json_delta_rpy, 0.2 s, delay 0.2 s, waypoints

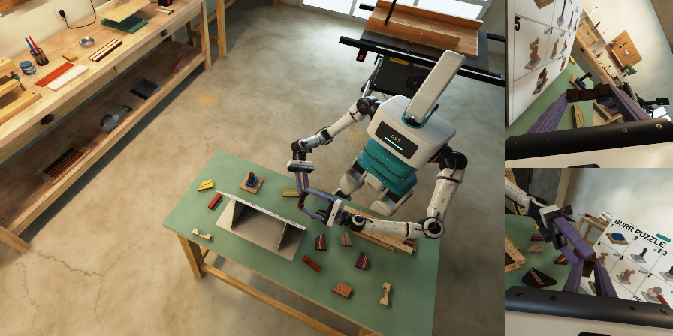R 584 -115 163, 56 81 -20, 83 -51 25, 23. L 596 -87 142, 34 -93 -14, -43 -28 86, 95. Base. Camera 1267 309 1349, -38 -47 -80, -80 60 3

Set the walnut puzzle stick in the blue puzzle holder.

{"right": {"position": {"x": -0.6, "y": -0.8, "z": -0.2}, "rotation": {"roll": 0.3, "pitch": 0.4, "yaw": 0.0}, "grip": 0.10}, "left": {"position": {"x": -0.3, "y": -0.1, "z": 0.1}, "rotation": {"roll": 0.2, "pitch": -0.2, "yaw": 0.2}, "grip": 0.92}, "base": {"forward": 0.0, "left": 0.0, "turn_left": -0.1}}
